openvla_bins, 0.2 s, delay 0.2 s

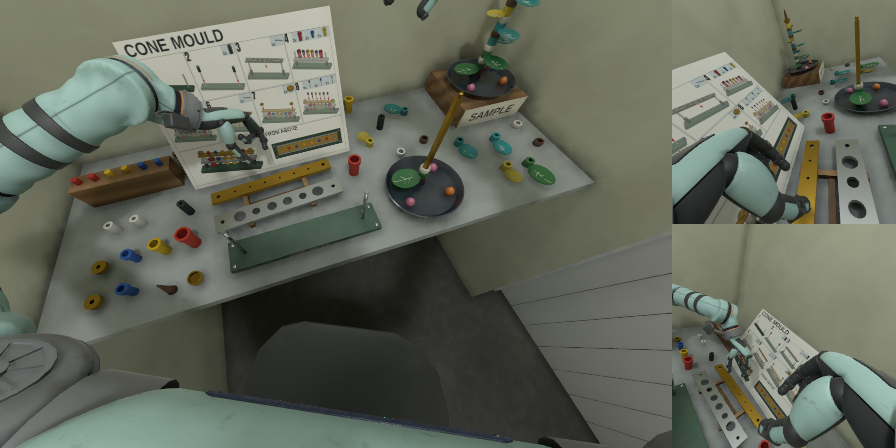R 75 -236 233, -29 67 68, -67 -65 35, 20, tips 13 17 105, 13 62 105, 5 37 62. L -165 -149 463, 38 61 69, -52 76 -38, 21, tips 13 -16 105, 13 -62 105, 5 -37 62. Base. Camera 467, -2 -46 -89

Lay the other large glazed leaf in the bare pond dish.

163 131 145 127 134 143 62 128 128 128 128 128 128 128 128 128 128 128 128 128 128 128 65 128 128 128 128 128 128 128 128 128 128 128 128
